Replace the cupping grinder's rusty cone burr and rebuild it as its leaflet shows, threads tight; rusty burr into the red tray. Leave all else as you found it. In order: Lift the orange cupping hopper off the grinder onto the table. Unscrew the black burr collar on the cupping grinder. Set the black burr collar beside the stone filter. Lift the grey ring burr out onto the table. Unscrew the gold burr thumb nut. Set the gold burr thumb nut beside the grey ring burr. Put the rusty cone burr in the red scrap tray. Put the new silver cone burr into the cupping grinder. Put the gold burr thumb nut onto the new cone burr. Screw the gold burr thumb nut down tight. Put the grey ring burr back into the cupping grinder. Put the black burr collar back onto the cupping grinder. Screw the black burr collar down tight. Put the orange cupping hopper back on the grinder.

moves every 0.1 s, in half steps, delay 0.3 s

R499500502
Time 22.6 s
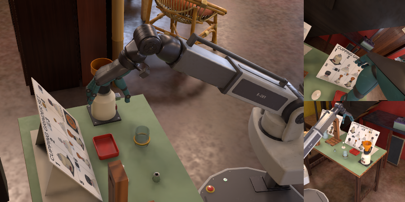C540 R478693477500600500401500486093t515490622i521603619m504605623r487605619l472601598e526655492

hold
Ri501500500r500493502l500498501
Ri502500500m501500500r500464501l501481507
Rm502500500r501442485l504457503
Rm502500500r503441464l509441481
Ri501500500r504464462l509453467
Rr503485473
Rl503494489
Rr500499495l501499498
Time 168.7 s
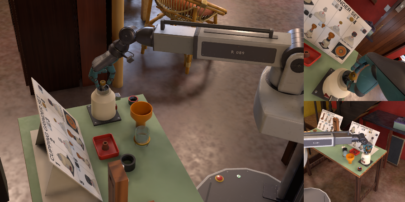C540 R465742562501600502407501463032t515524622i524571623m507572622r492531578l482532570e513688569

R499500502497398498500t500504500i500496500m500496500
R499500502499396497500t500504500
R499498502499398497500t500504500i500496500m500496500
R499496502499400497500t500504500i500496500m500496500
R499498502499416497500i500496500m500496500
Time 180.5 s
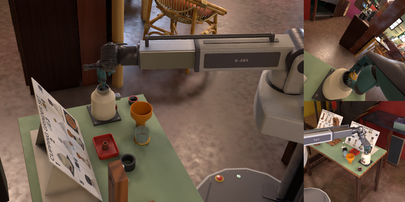C540 R465742562500600500476500597018t516529622i525562623m507563623r492528564l482531556e500689536

Rt500494500i500510500m500508499r500501506l500500506
Ri499509500m499509500l500500505
Rt499497501m499504501l500501509
R501490503t499498501i499503501m499502501r499502507l500500505
R501470503t499495500i499505500m500504500r499502507l500500506
R502456504t499492500i500508500m500508500r499500504l500500505
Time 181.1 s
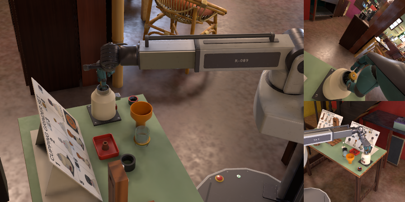C540 R465742562500600500476500597033t516523621i525571623m507572622r492529570l483531561e500689536

R508460507t499492500i500508500m500508500r500501502
R519482516t500495500i500505500r500500501l500501502
R537512528498498499500
R554542538498494499500l500501502
R564562544500492500500
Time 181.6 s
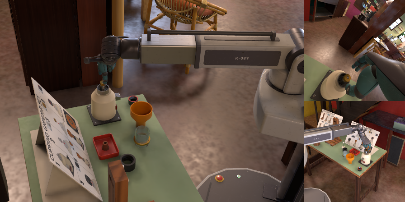C540 R467734563500600500476500597050t515515622i524581623m506580623r491531577l482531568e501683537

R568572546500492500500
R566578545500490500500l500501501
R563578543500490500500
R557574538500492500500
R546566532500494500500
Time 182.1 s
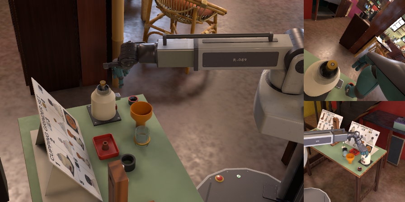C540 R482748573500600500470500595053t515514622i524582623m506581623r491531578l482532570e516692545

R533554524500496500500
R521542515
R511528509500498500500
R506518506
R502510504
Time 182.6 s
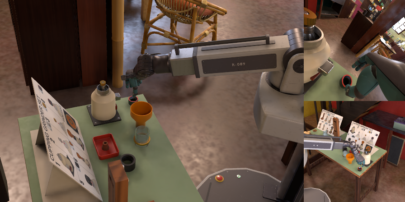C540 R495766581500600499464500593053t515514622i524582623m506581623r491531578l482532570e531707553

hold
R499502502
hold
hold
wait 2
R501514503
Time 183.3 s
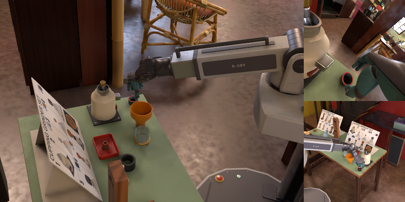C540 R496769582500600500463500593053t515514622i524582623m506581623r491531578l482532570e533711554

R501526505500498500500t500501500i500498500m500498500
R500528504t500504500i500495500m500495500
R499524502m500495500
R499522502t500503500i500495500m500495500
R499518502t500502500i500495500m500495500
R499510502i500495500m500495500
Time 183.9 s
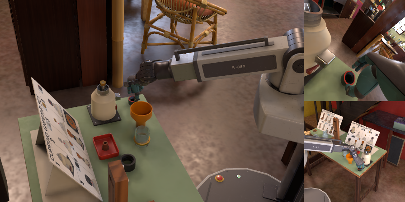C540 R496774582500600500462500593047t515516622i524578623m506578623r491531578l482532570e533715555

Rt500497500i500495500m500495500
R499502502m500500499
Rt500510498i499496499m500496498r500500498l501500500
Rt501521496i499491498m500491497r500499496l501499497
Rt502527493i499487497m499487496l501499496
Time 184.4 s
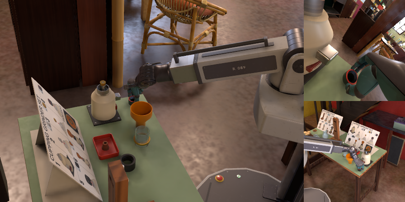C540 R496777583500600500463500593041t515516622i524572623m506572623r491531578l482532570e533718555

Rr500499496l502499496
Rt502525493i498486497m499487496r500499496l502500496
Rm500487496r500499496l501500496
Rr500499496l501499496
R499498502r500499496l500499496
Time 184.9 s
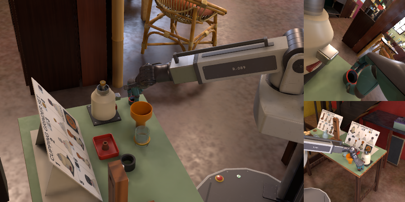C540 R496777582500600500463500593036t515519622i524570623m506570622r492530574l483531565e533718555

R500478500500498500500r500499496l500500497
R497450498500494500500r500499496l500500498
R489424496500484500500r500500496l500501498
R478408490500474500500
R469404482500466500500r500500497
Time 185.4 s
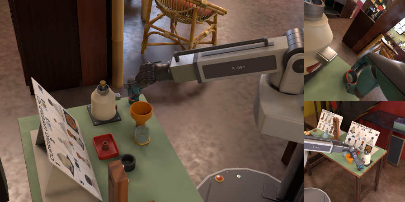C540 R496774582500600500461500592036t515518622i524570623m506570622r492528569l483530559e533716555

R459406474500462500500
R450408471500464500500r500500497
R445414468500468500500
R438420464500476500500
R435426460499486502500
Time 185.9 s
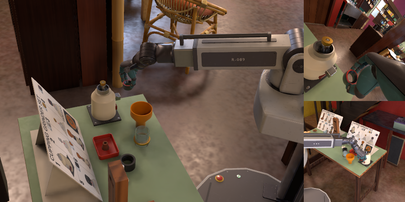C540 R488750577500600500438500578036t515518622i524570623m506570622r492528565l483531557e533697554

R434440459497494501500
R435456460
R448484470
R465508480
R481518489
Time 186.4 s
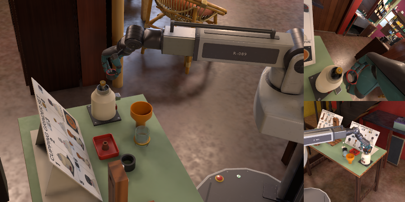C540 R471730567501600500426501567036t515518622i524570623m506570622r492528564l483531557e521680549

R492516498
R499510502
R501506503
R501504503
hold
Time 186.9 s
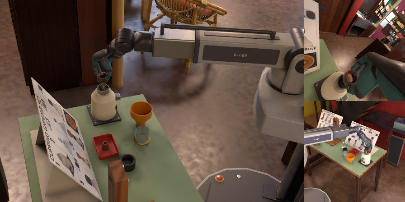C540 R465732562501600500426501568036t515518622i524570623m506570622r492528564l483531557e512680545

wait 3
R501500503
R501502503
R500506504
R498508503
R499510502
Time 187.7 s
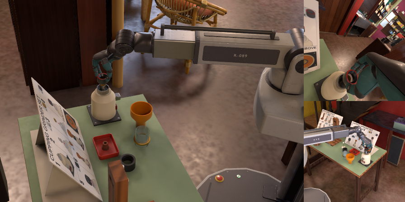C540 R465733562500600500426501568036t515518622i524570623m506570622r492528564l483531557e512681545

R499510502
R499510502
R501510503
R501510503
R501510503
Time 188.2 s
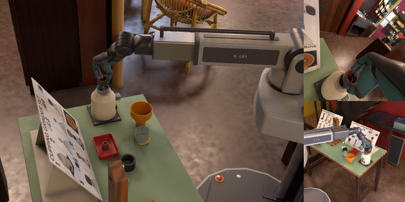C540 R465736563500600500426501568036t515518622i524570623m506570622r492528564l483531557e512684545

R499510502
R499510502
R499510502
R501510503
R501510503
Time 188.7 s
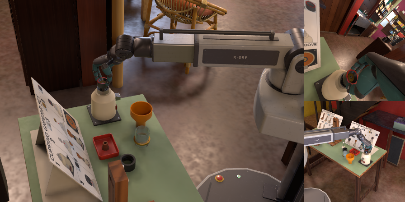C540 R465739563500600500426501568036t515518622i524570623m506570622r492528564l483531557e512686545

R499510502
R499510502
R501512503
R501510503
hold
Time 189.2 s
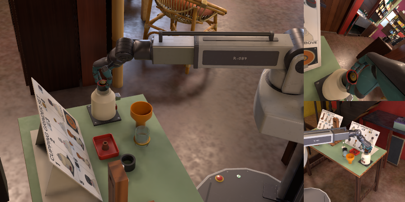C540 R465742563500600500426501568036t515518622i524570623m506570622r492528564l483531557e512689545

R499502502
R499504502
R499506502
R500506500
R500504500
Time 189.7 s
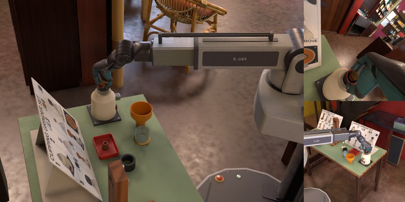C540 R465744563500600500426501568036t515518622i524570623m506570622r492528564l483531557e512691545

R501504503
hold
hold
R499500502
Rt503526493
hold
hold
R499500502
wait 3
Rt502519495i499491498m500491497
R501502503t501505499i500497499m500497499r500500499
R501504503t500499500i500501500m500501500r500500501
Rr499500500
Rt500499500i500501500m500501500r500500499
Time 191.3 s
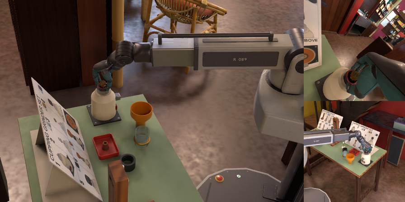C540 R465745562500600500426501568037t515518622i524570623m506570622r492528564l483531557e512691545

R499502502m500501500r500500499
Rt500497500i500503500m500503500
Rt500494500i499509500m500510500r500500503l500500502
Rt500495500i499509500r500500505l500500508
Rt500499500i500506500m500505500r499502508l500499508
R499494502i500504500m500503500r500501506l500500505
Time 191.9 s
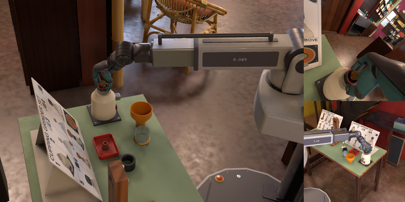C540 R465746562500600500426501568044t515514622i524574623m506574622r492528565l483531557e512692545

R499474502t500497500i500506500m500505500r500501503l500500502
R501456498500498500500t500493500i500508500m500508500r500501503l500501502
R506448490500492500500r499502504l500502506
R513454473500484500500
R524468442500468500500l500501502
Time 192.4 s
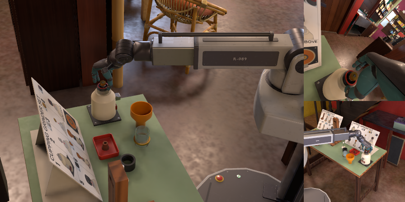C540 R465742562500600500426500567060t515510622i523585623m506585623r492530574l482531565e512690545

R535486416500454500500l500500502
R540500403500442500500
R542512400500436500500
R542520400497432501500
R541526401497432501500
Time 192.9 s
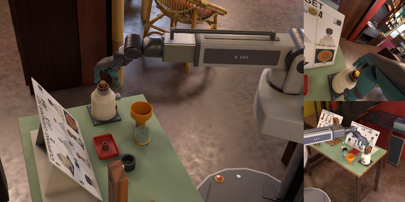C540 R471733548500600501410500545070t515505622i524590623m506590623r491532578l482532570e520682539

R540532403498436499500
R541538401498444499500
R539544405497460498500
R538550406497474498500
R537558413
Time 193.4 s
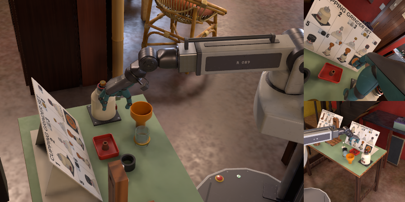C540 R482740520500600501401500486070t515505622i524590623m506590623r491532579l482532570e533686530

R533562420
R525564436
R520560454
R513550473
R506538485
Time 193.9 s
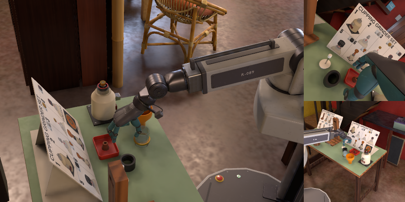C540 R492755496500600501404500470070t515505622i524590623m506590623r491532579l482532570e540697515

R500526496
R500518500
R499508502
R499504502
hold
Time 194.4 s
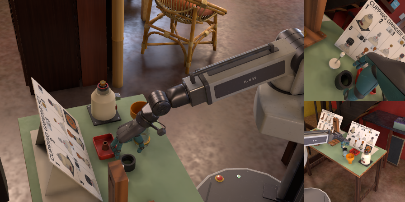C540 R494766491500600500404500470070t515505622i524590623m506590623r491532579l482532570e542707509

hold
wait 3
R497516501
R497530501t500501500i500496500m500498500
R497534501t500505500i500493500m500495500
R499532502i500493500
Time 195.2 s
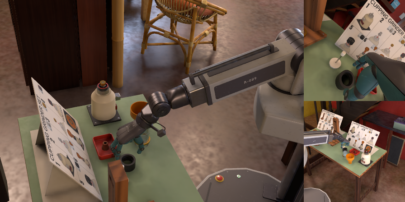C540 R494766491500600500404500470070t515505622i524590623m506590623r491532579l482532570e542708509

R499528502t500504500i500493500m500495500
R499520502t500503500i500493500m500495500
R499510502i500494500m500495500
Rt500498500i500499500m500495500
Rm500495500
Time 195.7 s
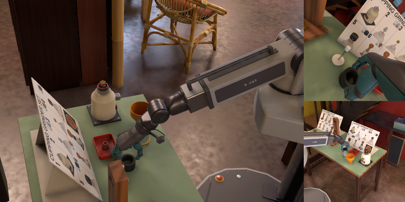C540 R494775490500600500404500470059t515509622i524582623m506584623r491532579l482532570e542715509

R501504503t500506500i500497500m500499500
Rt501518498i499492500m500496499r500499496l501500498
Rt501525496i499489499m500492498l501499496
Rt501524495i499487499m500489498r500499496l502499496
Ri499486499r500499496l502499496
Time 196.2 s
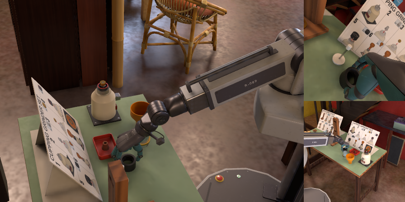C540 R494776490500600500404500470055t515508622i524579623m506579623r491532579l482532570e541716509

R497496501500498500500r500499496l502500496
R499478502500496500500r500499496l501499496
R497454505500492500500m500488497r500499496l501499496
R494428515500482500500r500499496l500500497
R488412528500472500500r500499496
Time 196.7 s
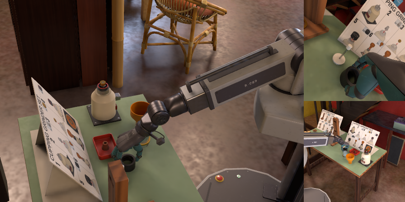C540 R494776490500600500405500470052t515513622i524580623m506580623r491530573l484531564e542716509

R484410544500462500500r500499496l500501498
R476416558498454499500r500500496
R471424571498448499500r500500496l500501498
R466432578498446499500
R465442584500444500500r500500496
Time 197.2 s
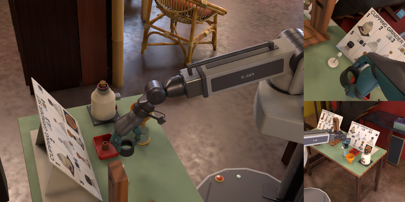C540 R492757496500600501413500451052t515513622i525580623m506580623r491529568l484530559e538701517

R462448589500440500500
R460454593500440500500
R462460594499440497500
R461466595499442497500
R459470599501444498500
